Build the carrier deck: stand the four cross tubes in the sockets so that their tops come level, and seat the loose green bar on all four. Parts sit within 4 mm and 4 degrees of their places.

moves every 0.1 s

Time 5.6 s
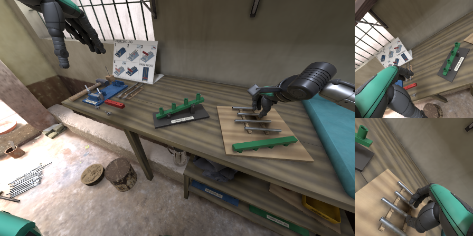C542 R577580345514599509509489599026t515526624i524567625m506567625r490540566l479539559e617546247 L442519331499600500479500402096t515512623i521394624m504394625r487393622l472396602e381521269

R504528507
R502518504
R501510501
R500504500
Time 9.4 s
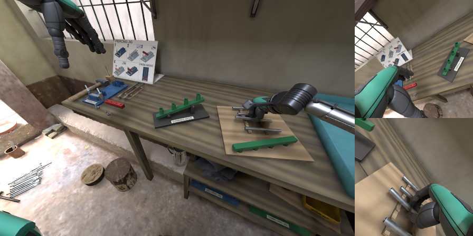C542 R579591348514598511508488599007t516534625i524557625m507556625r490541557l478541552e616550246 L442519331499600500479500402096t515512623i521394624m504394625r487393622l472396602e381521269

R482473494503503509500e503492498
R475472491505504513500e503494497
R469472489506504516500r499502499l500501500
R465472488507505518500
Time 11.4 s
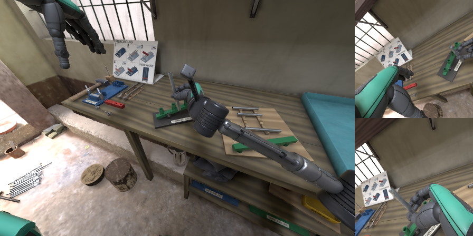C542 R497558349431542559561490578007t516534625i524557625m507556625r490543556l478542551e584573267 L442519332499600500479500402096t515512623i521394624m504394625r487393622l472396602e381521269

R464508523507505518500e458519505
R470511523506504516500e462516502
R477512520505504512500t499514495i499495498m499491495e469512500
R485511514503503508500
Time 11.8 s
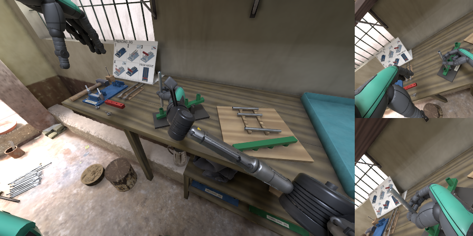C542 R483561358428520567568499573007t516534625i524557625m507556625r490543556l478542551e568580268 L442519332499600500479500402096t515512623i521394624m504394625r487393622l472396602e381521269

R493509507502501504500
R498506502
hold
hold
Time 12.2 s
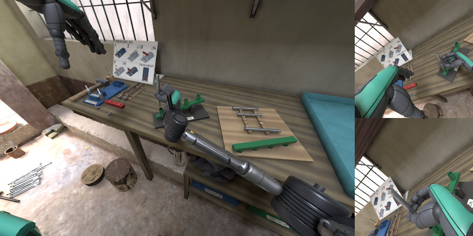C542 R480564361429514569569501572007t515534624i524557625m507556625r490543556l478542551e565582268 L442519332499600500479500402096t515512623i521394624m504394625r487393622l472396602e381521269

hold
R500500500
R500501501501500499500
R499503502502500497500
R499504502502500495500
R498504502502500495500
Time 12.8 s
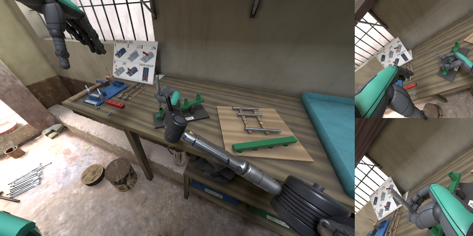C542 R480566362429516569569496572007t515534624i524557625m507556625r490543556l478542551e565581268 L442519332499600500479500402096t515512623i521394624m504394625r487393622l472396602e381522269

R499504501i499496499
R500505500
R500506500
R500505500
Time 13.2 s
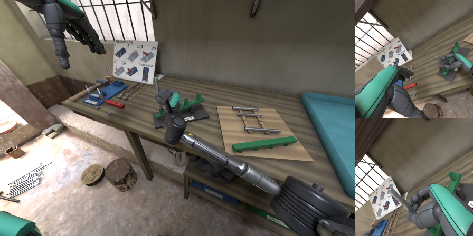C542 R480568362430517569569494572007t515534624i523557625m507556625r490543556l478542551e565582268 L442519332499600500479500402096t515512623i521394624m504394625r487393622l472396602e381521269

R500505500
R500505499
R500506499
R500505500
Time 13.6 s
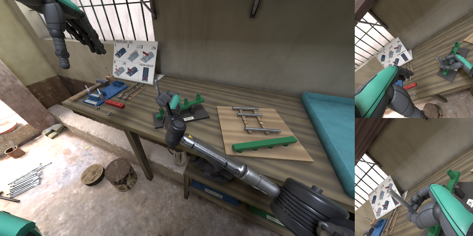C542 R480570362430517569569494572008t515534624i523557625m507556625r490543556l478542551e565583267 L442519332499600500479500402096t515512623i521394624m504394625r487393622l472396602e381521269

R500505500e501499500
R500505500e501499501
R500505500
R500506500
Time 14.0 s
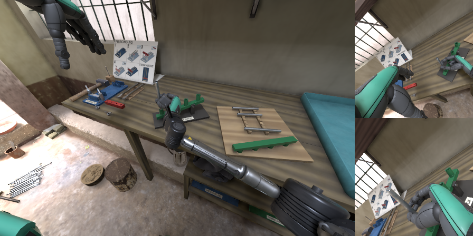C542 R480572362430517569569494572008t515534624i523557625m507556625r489543556l478542551e565583267 L442520332499600500479500402096t515512623i521394624m504394625r487393622l472396602e381522269

R500505500
R500505499
R500505499
R499505500
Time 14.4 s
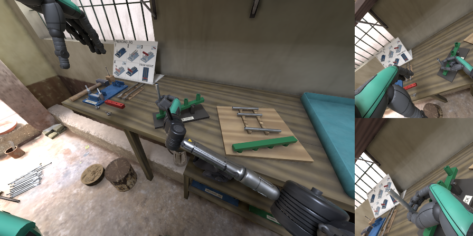C542 R480574362430517569569494572007t515534624i523557625m507556625r489543556l478542551e565584266 L442519332499600500479500402096t515512623i521394624m504394625r487393622l472396602e381521269

R500500500
R500499500
hold
hold
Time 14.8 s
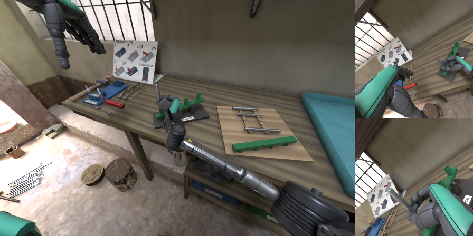C542 R480574362430517569569494572007t516534624i523557625m507556625r489543556l478542551e565584266 L442519332499600500479500402096t515512623i521394624m504394625r487393622l472396602e381521269

hold
hold
Rt499512496i500496499
Rt499506498i500498499m499496498
Rt500499500i500501500m500501500
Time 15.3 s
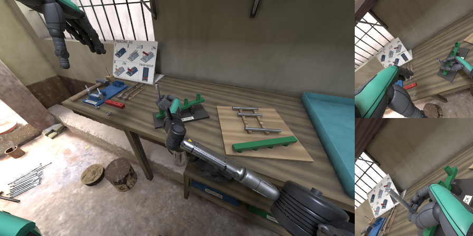C542 R480574362430517569569494572008t515534624i524557625m507556625r490543556l478542551e565584266 L442519332499600500479500402096t515512623i521394624m504394625r487393622l472396602e381521269

hold
Rt500499500i500502500m500502500
Rt500498500i500502500m500502500
Rt500496500i500504500m500504500
Rt500496500i500505500m500506500r500498504l501498503
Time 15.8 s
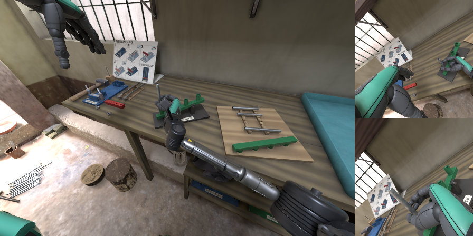C542 R480574362430517569569494572014t515531624i524560625m507560625r489543556l478542551e565584266 L442519332499600500479500402096t515512623i521394624m504394625r487393622l472396602e381521269

Rt500498500r500499503l500499503
Rr500498507l500499504
Ri500501500r500500504
Rl501498504
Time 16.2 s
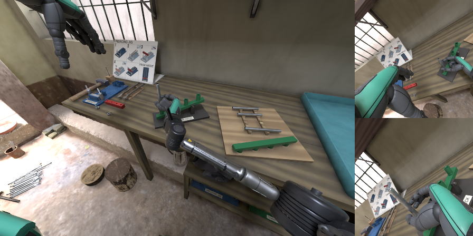C542 R480574362430517569569494572021t515529624i524564625m507564625r490541562l478540556e565584266 L442519332499600500479500402096t515512623i521394624m504394625r487393622l472396602e381521269

Rr500500502
Rr500500502l501499503
Rr500500502
Rr500500502
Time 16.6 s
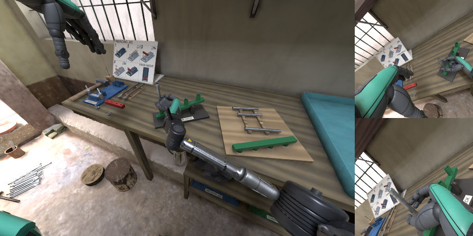C542 R480574362430517569569494572021t515529624i524565625m507564625r490541564l479539559e565584266 L442519332499600500479500402096t515512623i521394624m504394625r487393622l472396602e381521269

Rt500498500i500502500m499502500
R502499498r500499501
R505498496m500502500
R510497492500500499500
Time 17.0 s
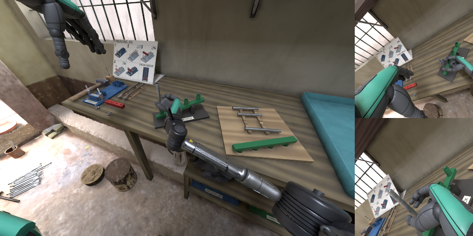C542 R481574361430517569569494572025t515527624i524566625m506567625r490540566l479539559e566584265 L442519332499600500479500402096t515512623i521394624m504394625r487393622l472396602e381521269

R515496490499500498500
R522495488497498495500e527495496
R530495489495497492500e535489496
R537496490494496488500e542484496
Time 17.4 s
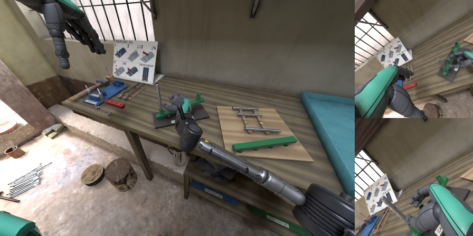C542 R489573357430524567567492574025t515527624i524566625m507567625r490540566l479539559e576583264 L442519332499600500479500402096t515512623i521394624m504394625r487393622l472396602e381522269

R540497491493495486500e544479495
R542498492491494484500e545474494
R542496492491494484500e542470492
R543498492491494484500e540469490
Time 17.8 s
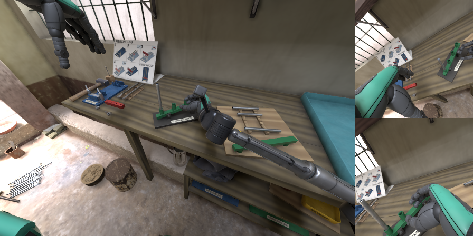C542 R508572352433549556558487580025t515527624i524566625m507567625r490540566l479539559e593573261 L442519332499600500479500402096t515512623i521394624m504394625r487393622l472396602e381521269

R542499492491493484500e536469488
R542501493491493483500e532469487
R542500493491494483500
R542502492491494483500
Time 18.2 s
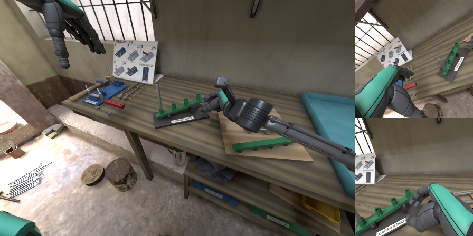C542 R526573348442569543547485587025t515527624i524566625m507567625r490540566l479539559e607560255 L442519332499600500479500402096t515512623i521394624m504394625r487393622l472396602e381521269

R542502492490494484500
R542502492490494484500
R541502493491494483500
R541503493491494483500e513479487
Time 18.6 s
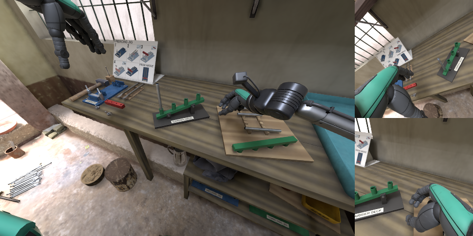C542 R543575344457586528536487593025t515527624i524566625m507567625r490540566l479539559e615551249 L442519332499600500479500402096t515512623i521394624m504394625r487393622l472396602e381521269

R540504492491494483500
R541504492491494483500
R540506492491494483500
R540506492491494483500
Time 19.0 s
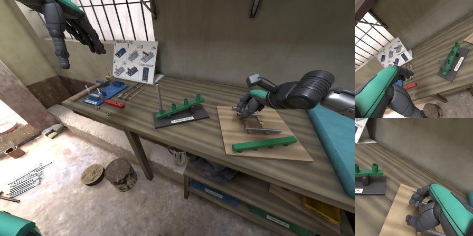C542 R561577340477596514525492596025t515527624i524566625m507567625r490540566l479539559e619545244 L442519332499600500479500402096t515512623i521394624m504394625r487393622l472396602e381521269

R539507493491494484500
R536510493492494485500
R531513494493495487500
R523515495495497490500
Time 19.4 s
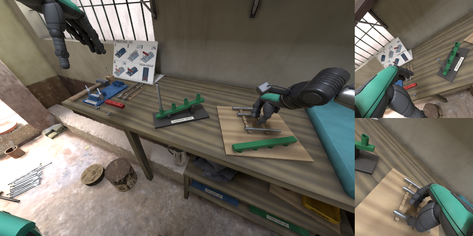C542 R574581338494600503517498599025t515527624i524566625m507567625r490540566l479539559e620543241 L442519332499600500479500402096t515512623i521394624m504394625r487393622l472396602e381521269

R515515497496498494500
R507512499498499497500
R502509500
hold
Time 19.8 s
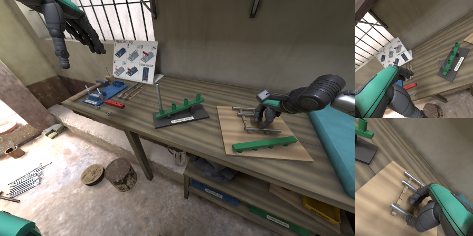C542 R578586337499600500515500599025t515527624i524566625m507567625r490540566l479539559e620544241 L442519332499600500479500402096t515512623i521394624m504394625r487393622l472396602e381521269

hold
hold
R500503498
R501507497e501497498
R501511497e501499497
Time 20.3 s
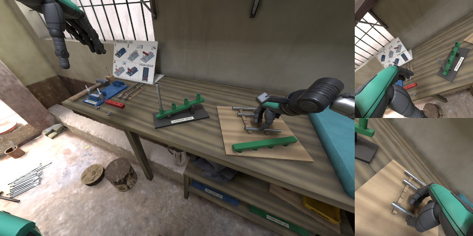C542 R578588336500600500515500599025t515527624i524566625m507567625r490540566l479539559e621544240 L442519332499600500479500402096t515512623i521394624m504394625r487393622l472396602e381521269

R501512498500499500500
R500512499
R500509500
hold
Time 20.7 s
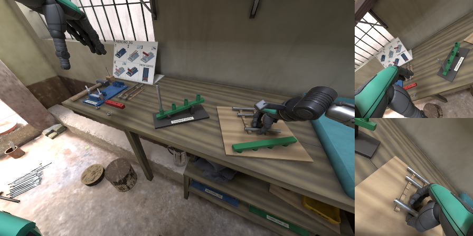C542 R579593336500600500514500599025t515527624i524566625m507567625r490540566l479539559e621545240 L442520332499600500479500402096t515512623i521394624m504394625r487393622l472396602e381522269

hold
hold
Rt500506500i500495500m500495500
hold
Ri500495500m500495500
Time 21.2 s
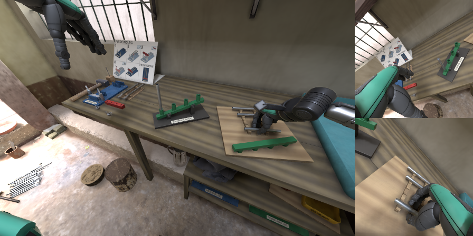C542 R579593336500600500514500599020t515529625i524564625m507564625r490540566l479539559e621545240 L442520332499600500479500402096t515512623i521394624m504394625r487393622l472396602e381522269

Rt500505500i500495500m500495500
Rt500504500i500495500m500495500
Rt500505500i500495500m500495500
Rt500502500i500499500m500499500
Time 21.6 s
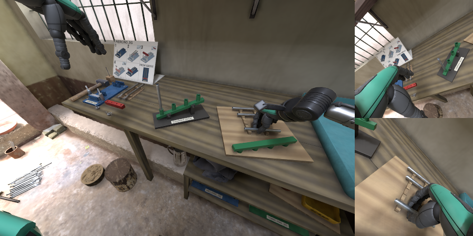C542 R579593336500600500514500599010t515534625i524558626m507559626r490540566l479539559e621545240 L442520332499600500479500402096t515512623i521394624m504394625r487393622l472396602e381522269

Rt500507498i499497499m499498499r500500499
Rt501513495i499495498m499496497r500500497l501500498
Rt501515494i499493497m499494496
Rr500500497l501501497
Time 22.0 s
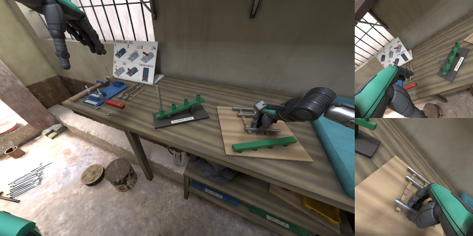C542 R579593336500600500514500599008t515536624i524558626m506559625r490540564l479539558e621545239 L442520332499600500479500402096t515512623i521394624m504394625r487393622l472396602e381522269

Rt501514495i498492497m500492497r500500497
Rl501500498
Rr500500497l500500498
hold
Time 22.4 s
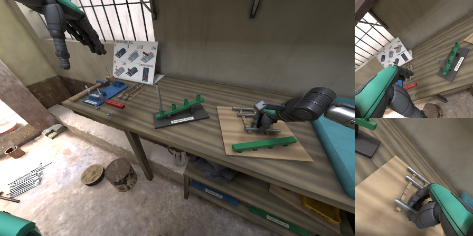C542 R579593336500600500514500599008t515536624i523558625m506558625r490540561l479540555e621545240 L442520332499600500479500402096t515512623i521394624m504394625r487393622l472396602e381522269

R500498500r500501497l500500498
R500495500
R499489500r500501498l500501498
R496483501501501502500
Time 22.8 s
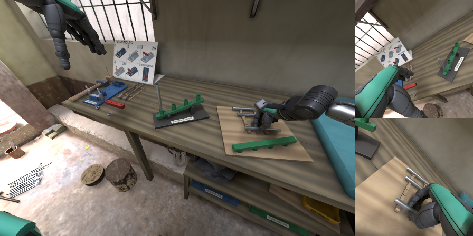C542 R578592336499600500514500599008t515536624i523558625m506558625r490541558l479540553e621545240 L442520332499600500479500402096t515512623i521394624m504394625r487393622l472396602e381522269

R491477502503502505500
R486474504504503509500t502514496r500501499l500501499
R481472506506504513500
R476473508507505516500
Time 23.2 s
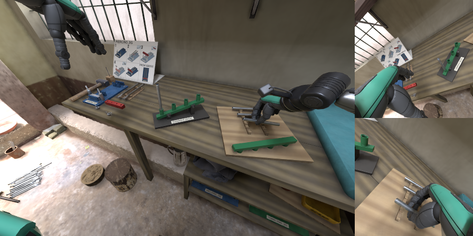C542 R573581338488599506518497598008t515535624i523558625m506558625r490542557l478541551e621544240 L442520332499600500479500402096t515512623i521394624m504394625r487393622l472396602e381522269

R472474509508506517500r499501499
R471475509509506517500
R470477509509506517500e499499504
R469479509509506518500e497501506
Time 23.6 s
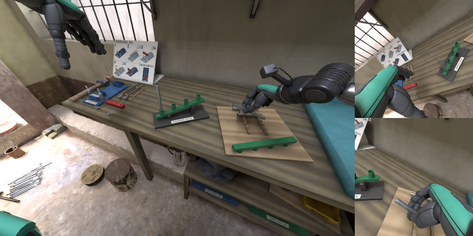C542 R560571342466592519529491595008t515535624i523558625m506558625r489543556l478542551e620544242 L442520332499600500479500402096t515512623i521394624m504394625r487393622l472396602e381522269

R467481510509506518500
R466484510509506518500
R465486510509506518500
R465487510508506518500
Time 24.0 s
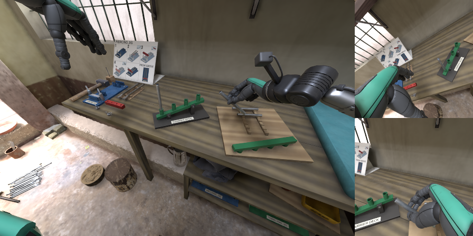C542 R547565346449580532538488592008t515535624i523558625m506558625r489543556l478542551e617548246 L442520332499600500479500402096t515512623i521394624m504394625r487393622l472396602e381522269

R465487511508506518500
R464487511509506518500e486516517
R463487511509506518500e483518518
R463488510509506517500e479522519
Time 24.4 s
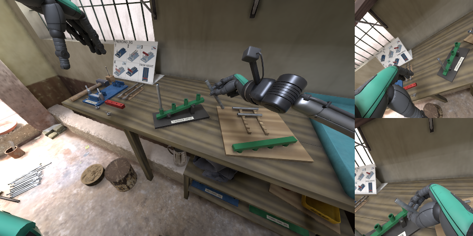C542 R532558352434560545549488586008t515535624i523558625m506558625r489543556l478542551e611554253 L442520332499600500479500402096t515512623i521394624m504394625r487393622l472396602e381522269

R463490511509506517500e475526519
R463494511509506518500e470530518
R462497511509506518500e465532517
R461499511509506518500e460534515
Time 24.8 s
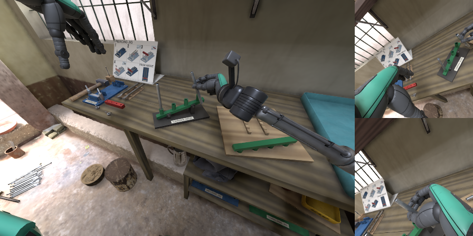C542 R517554357427537557558492581008t515535624i523558625m506558625r489543556l478542551e599566261 L442519332499600500479500402096t515512623i521394624m504394625r487393622l472396602e381521269

R461502511509506517500e456534512
R462503511508506517500e453532509
R466505510507506515500e456527506
R473506508506504512500e461524501
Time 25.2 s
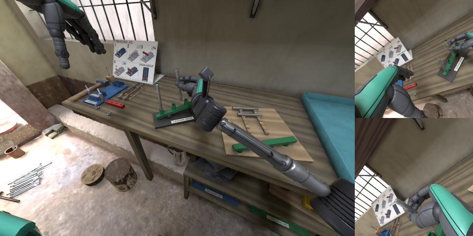C542 R501554362426512566566498575008t515535624i523558625m506558625r489543556l478542551e581578265 L442519332499600500479500402096t515512623i521394624m504394625r487393622l472396602e381521269

R482507505505503508500e470521496
R491506502e480516494
R497505500501501502500e489509495
Re496504497
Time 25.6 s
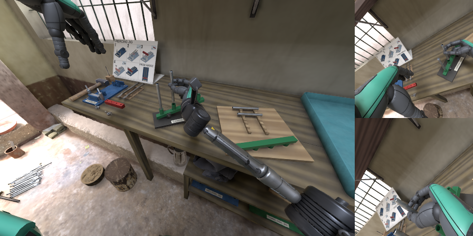C542 R494556364428501569569501572008t515535624i523558625m506558625r489543556l478542551e572585263 L442519331499600500479500402096t515512623i521394624m504394625r487393622l472396602e381521269

hold
R500500500
hold
R500500500
R500502501500500499500
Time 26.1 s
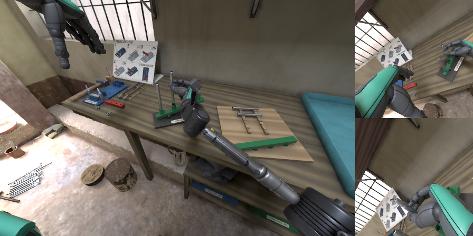C542 R494557364428500569569501572008t515535624i523558625m506558625r489543556l478542551e572585263 L442519332499600500479500402096t515512623i521394624m504394625r487393622l472396602e381521269

R500504501
R500505501500500499500t501515495i499493498
R499505500
R499505500
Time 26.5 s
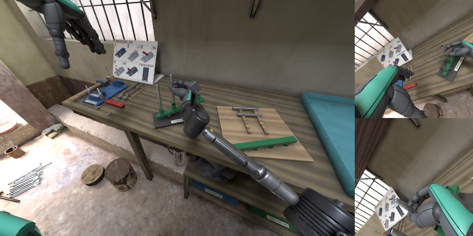C542 R494559365428501569569500572008t515535624i524558625m506558625r489543556l478542551e572586262 L442519332499600500479500402096t515512623i521394624m504394625r487393622l472396602e381521269

R500505500
R500505500
R500505500
R500505499
